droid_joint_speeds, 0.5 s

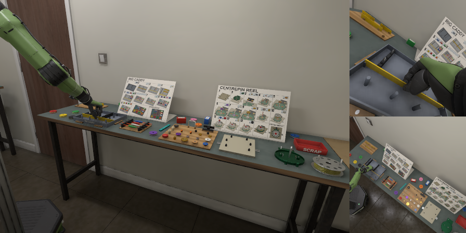R joints -28 42 94 -36 63, 339 -459 29, 7 -5 -100, 84 -54 9, 0, tips 15 40 124, 24 53 125, 7 54 125, -10 43 56. Torso joints 846. Base. Camera -923 -806 455, 94 -14 -32, -14 -99 3

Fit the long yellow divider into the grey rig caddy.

[0.01, -0.01, -0.01, 0.01, -0.01, 1.00, -0.003, -0.015, 0.005, 0.002, 0.009, 0.004, 0.002, 0.009, 0.005, 0.000, 0.000, 0.000, 0.000, 0.000, 0.000, 0.000]
